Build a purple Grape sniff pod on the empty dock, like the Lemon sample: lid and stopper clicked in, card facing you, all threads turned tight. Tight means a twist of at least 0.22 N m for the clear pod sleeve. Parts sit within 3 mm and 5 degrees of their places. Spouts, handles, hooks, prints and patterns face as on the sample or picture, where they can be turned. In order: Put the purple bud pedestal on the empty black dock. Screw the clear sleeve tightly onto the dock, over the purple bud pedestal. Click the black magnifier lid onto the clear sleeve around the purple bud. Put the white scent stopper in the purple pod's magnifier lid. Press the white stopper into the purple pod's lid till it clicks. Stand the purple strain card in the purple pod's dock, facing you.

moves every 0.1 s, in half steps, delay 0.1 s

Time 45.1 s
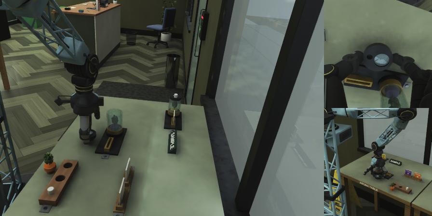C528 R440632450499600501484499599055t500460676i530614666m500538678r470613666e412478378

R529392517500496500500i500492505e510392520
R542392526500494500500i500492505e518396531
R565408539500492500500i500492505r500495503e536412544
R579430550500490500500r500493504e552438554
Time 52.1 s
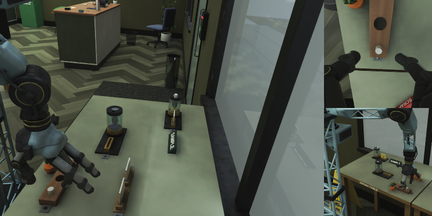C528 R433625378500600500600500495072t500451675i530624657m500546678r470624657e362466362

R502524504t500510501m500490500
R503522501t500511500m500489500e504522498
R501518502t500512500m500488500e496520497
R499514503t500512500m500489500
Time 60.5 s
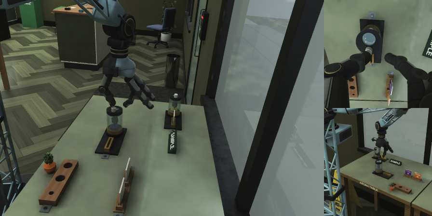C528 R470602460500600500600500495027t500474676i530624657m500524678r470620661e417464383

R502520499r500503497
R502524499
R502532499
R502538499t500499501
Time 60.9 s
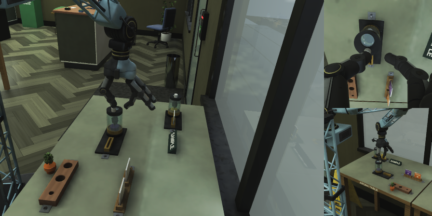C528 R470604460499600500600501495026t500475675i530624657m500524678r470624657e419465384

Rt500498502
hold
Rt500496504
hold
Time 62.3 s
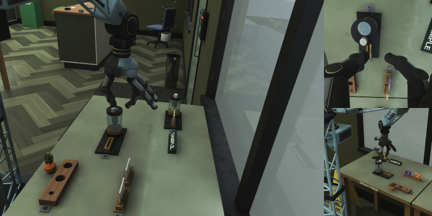C528 R472600452501600500600499494031t500470679i530624657m500524678r470624657e413461380

R528526383499502494500e448512468
R526532384499502494500e452520471
R525536386499502494500e461526477
R525540391499500494500e468532481
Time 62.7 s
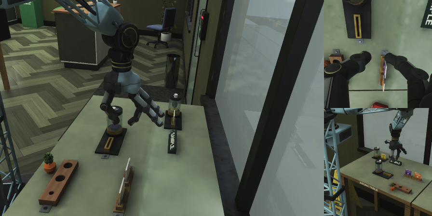C528 R478605428504600500600496493027t500474676i530624657m500524678r470624657e402464374

R525542395499500494500e474534484
R517542410e480534488
R513538433498502496500e489534492
R510528461e493524495
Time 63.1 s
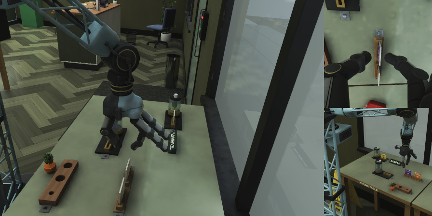C528 R483614406507600500599493493027t500474676i530624657m500524678r470624657e396471370

R505522484
R502510495
hold
hold
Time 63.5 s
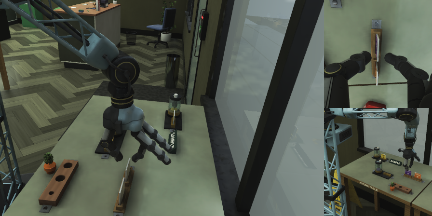C528 R485618401508600500599492492027t500474676i530624657m500524678r470624657e396475370

hold
R501512502t500504500m500497500
R502524504500498500500t500505500m500496500
R501534506500496500500t500505500m500496500
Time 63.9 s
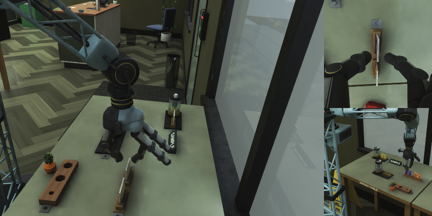C528 R484620401508600499599492492024t500476676i530624657m500523678r470624657e396475370

R503538505t500502499e509530500
R502530504t500506498i500497503m500491497r500497503e504528498
R501520502t500501500i500500499m500498500r500501500
R500508500t500504499i500499501m500494498r500498501
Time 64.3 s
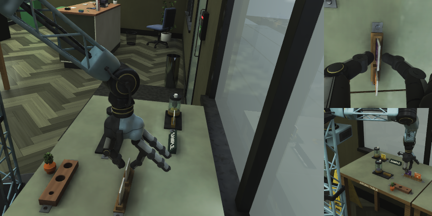C528 R485626402508600500599492494012t500481675i530624658m500516677r470624658e398481370

R500502500t500498501i500502498m500503502r500501499
Rr500503498
Rt500498501i500503497
Rt500501500i500502498m500499500r500502498
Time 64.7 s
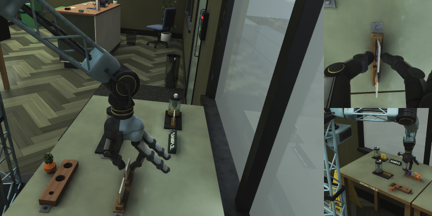C528 R485627402508600500599492494014t500480676i530623659m500518678r470623658e398482371

R500502500t500505500m500495500r500501499
R499504498
Rt500504500m500495500
R500502500t500504500m500495500
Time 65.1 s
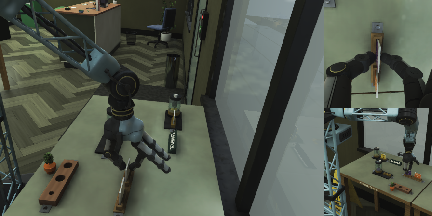C528 R485628402508600500599492494007t500484676i530622660m500514678r470625657e398482371

Rt500504500m500495500
Rt500504500m500495500
Rt500502499m500495498r500499501
Rt500507496i500499500m500487493r500494505
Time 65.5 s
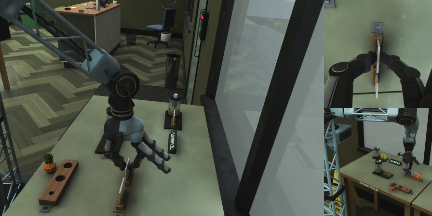C528 R485628402508600500599492494001t500486676i530622660m500511679r470625657e398482371

R500498500t500512494i500495504m500479489r500493506
R500484500t500513494i500493506r500492506
R497468504t500513494i500494504m500479490r500492506
R490454516502500499500i500495503r500492506e487466496
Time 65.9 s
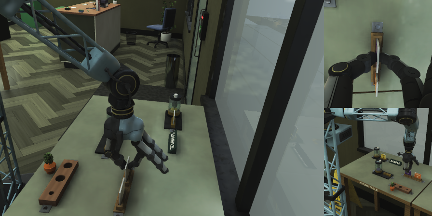C528 R485626402509600499599491494000t500487675i530614666m500509678r470617663e398481371

R480450535504500500500i500496503r500492505e475466490
R463458564509500500500i500492505r500492505e472472489
R446474592513500500500i500494504r500492505e472480489
R436492609515498499500i500497501r500492505e478498493
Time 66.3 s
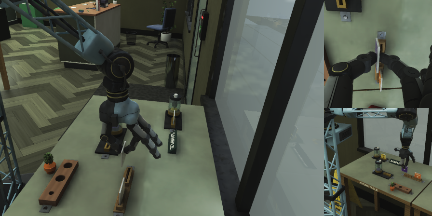C528 R479617411509600504599491493000t500487675i530606671m500509678r470607670e394474369

R439496610515498499500i500498501r500492505e480504492
R443506596513500500500i500497501r500493503e486518494
R451514581512500501500i500495502r500496502e487524493
R466520560509500500500e494530496
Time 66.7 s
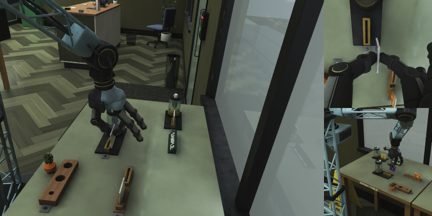C528 R467617432510599513599491493000t500487675i530602673m500509678r470597675e390474368

R480518539507500501500i500495502r500498501e496524497
R489516519i500495502
R495512507
R499508503
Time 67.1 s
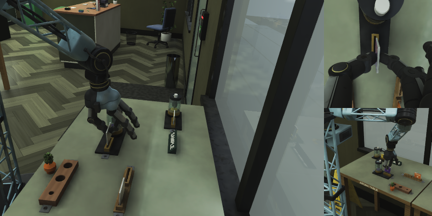C528 R463620440510598516599491493000t500487675i530596676m500509678r470595676e389479367

hold
R500500500
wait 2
R500504500
R497508499502500499500
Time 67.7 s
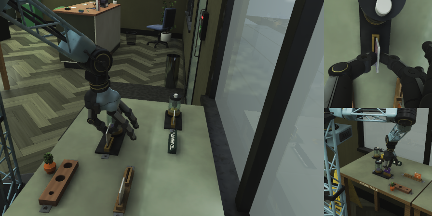C528 R463621440510598517599491493000t500487675i530595676m500509678r470595676e390480367

R497512499
R499510498
R501508497497502499500
R501506497493502499500
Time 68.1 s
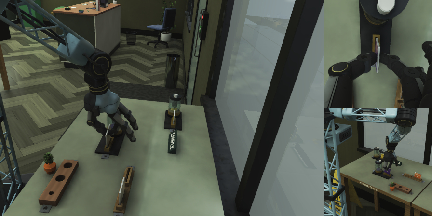C528 R462623439510598518599491493000t500487675i530595676m500509678r470595676e389482367

R499506503487500500500
R500506509483498502500
R502508513481500503500
R501510511485500501500
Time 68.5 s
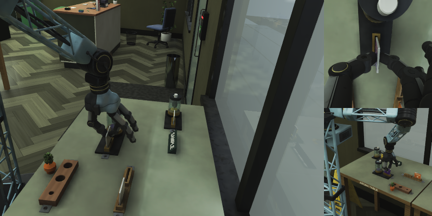C528 R462624440510599510599491493000t500487675i530595676m500509678r470595676e394482369

R500510509488500499500
R499508507491500500500
R500510504e509516504
R501512502
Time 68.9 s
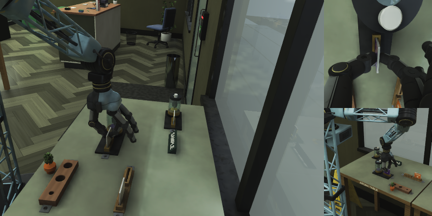C528 R462626441510600501599490494000t500487675i530595676m500509678r470595676e400484371

R498510501
hold
hold
hold
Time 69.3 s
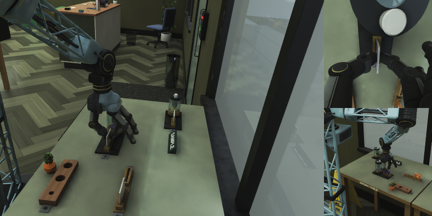C528 R462628442510600500599490494000t500487675i530595676m500509678r470595676e400486371

R500500500
hold
hold
hold
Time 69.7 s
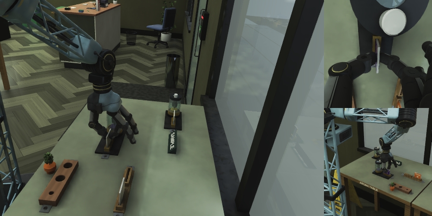C528 R462628442510600500599490494000t500487675i530595676m500509678r470595676e400486371

hold
R500500500
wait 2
Rt500510496m500483492
R500502500t500504498m500493497
Rt500499500m500500501
Rm500501500
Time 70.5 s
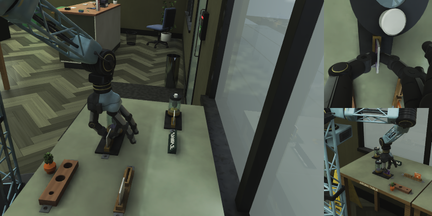C528 R462627442510600500599490494000t500487675i530595676m500509678r470595676e400486371

R500504500t500499500
Rt500499500m500501499
Rt500497500m500502500
Rt500496500m500503500
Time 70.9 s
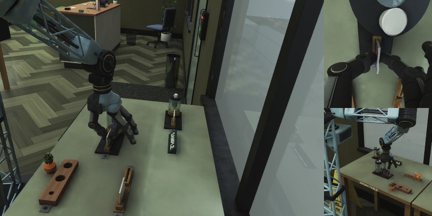C528 R462628442509600500599491494003t500485675i530595676m500511678r470595676e400486371

Rt500497500
Ri500514493m500503500r500514492
Ri500517491r500517491
Ri500517490r500516490
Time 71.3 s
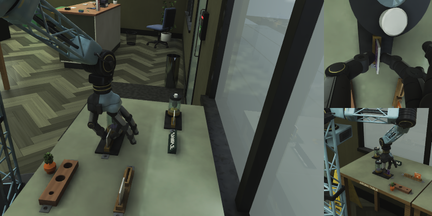C528 R462628442510600500599491494009t500482675i530598675m500514678r470598675e400486371

Rt500500501i500516489m500501500r500515489
Ri500513490r500513490
Ri500509493r500510492
R499498503
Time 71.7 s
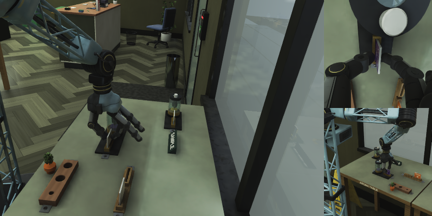C528 R462628442510600500599491494011t500482676i530620661m500516678r470620661e400486371

Ri500502498r500501499
R500498500r500504497
Ri500501499
Ri500504496r500502498
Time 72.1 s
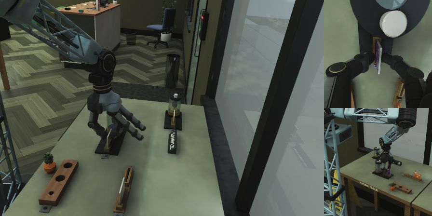C528 R462628442510600500599491494011t500482676i530622659m500516678r470623659e400486371

Ri500504496
R500498500t500499500m500501500
R500486500t500495500m500505500
R499468503t500492500i500503497m500508500
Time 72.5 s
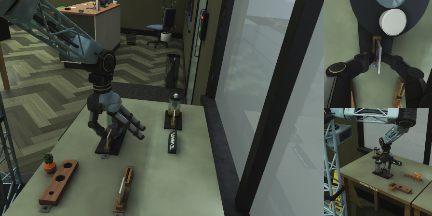C528 R462627442509600500599491494012t500481676i530622660m500516678r470625657e400486371

R493444508t500490500i500503497m500510500e495460496
R481428516499500503500t500489500m500511500e488442495
R463422528500500504500t500488500m500512500e491440500
R449426541501500506500t500490500i500503497m500509500e495444503
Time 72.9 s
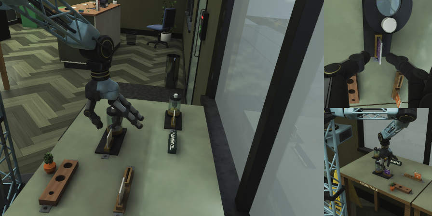C528 R460615444509600500599491494035t500470676i530621660m500528678r470625657e398478371

R437434552500500509500e501454506
R435438558500500509500e503460505
R438446554500500509500i500503497e505466506
R447454545500500509500
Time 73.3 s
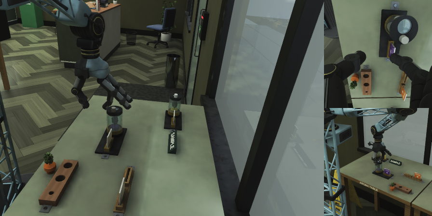C528 R447601454504600500600496494049t500463676i530620661m500535678r470625657e397467371

R460468532i500503497
R477482521i500503497
R489492510502500504500i500506494
hold
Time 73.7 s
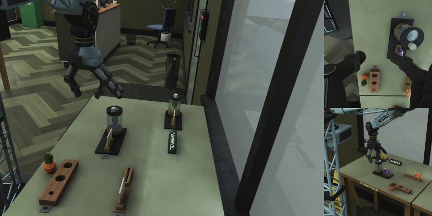C528 R439595460501600499600499494050t500462676i530618663m500535678r470625657e399462373

hold
hold
hold
hold
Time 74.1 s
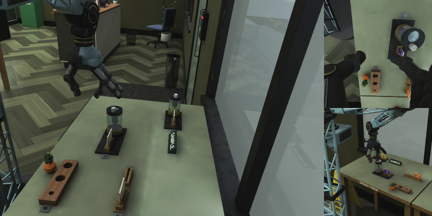C528 R439595461500600500600500494050t500462676i530619662m500535678r470625657e399462373

hold
hold
hold
hold
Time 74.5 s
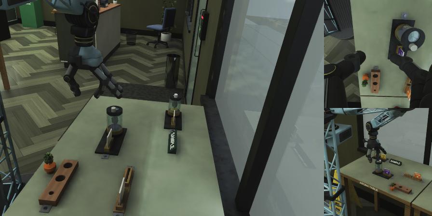C528 R439595460500600500600500494050t500462676i530619662m500535678r470625657e399462373

hold
hold
hold
hold
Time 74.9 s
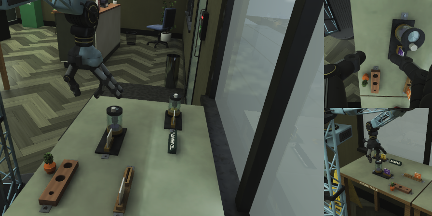C528 R439595460500600500600500494050t500462676i530619662m500535678r470625657e399462373

done
